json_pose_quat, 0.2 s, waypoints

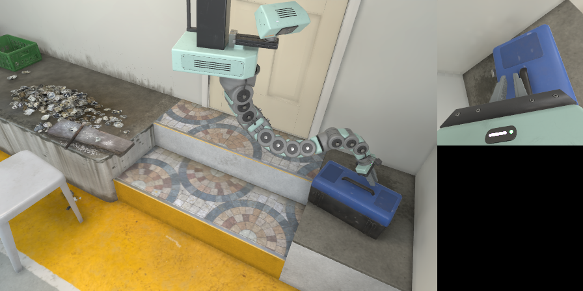R 829 22 655, 56 0 -83, -46 -83 -31, 19. Base. Camera 228 -1157 1734, -12 76 -64, 98 19 4
{"arm": {"position": [0.829, 0.022, 0.655], "rotation": [0.083, -0.915, 0.277, -0.281], "gripper": 0.019}, "base": [0.000, 0.000, 0.000]}

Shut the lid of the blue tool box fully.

{"arm": {"position": [0.864, 0.059, 0.649], "rotation": [0.105, -0.901, 0.278, -0.316], "gripper": 0.000}}
